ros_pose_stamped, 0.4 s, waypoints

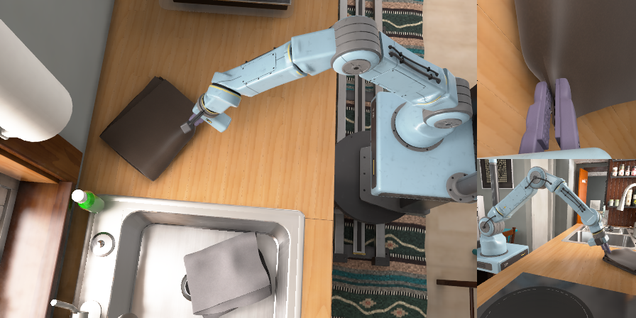R 735 69 960, 50 11 -86, 82 -40 42, 6. Base. Camera 569 486 2057, 3 -27 -96, -100 -9 0
pose: {position: {x: 0.7353, y: 0.0692, z: 0.9598}, orientation: {x: 0.799, y: 0.540, z: 0.245, w: 0.095}}
gripper: {position: 0.0062}
base: {forward: 0.0000, left: 0.0000, turn_left: 0.000}

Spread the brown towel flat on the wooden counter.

pose: {position: {x: 0.7312, y: -0.0165, z: 0.9591}, orientation: {x: 0.721, y: 0.651, z: 0.218, w: 0.091}}
gripper: {position: 0.0000}
base: {forward: 0.0000, left: -0.0004, turn_left: 0.000}
